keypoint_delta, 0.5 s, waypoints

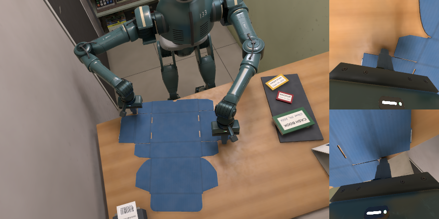R -282 959 530, -4 100 0, -100 -4 0, 0. L 148 957 347, 4 97 -25, -100 4 0, 0. Base. Camera 971, -11 87 48, 99 13 0

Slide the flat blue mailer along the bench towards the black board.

R551502497506499502498499496 L549504546504505525504505530 B500500500
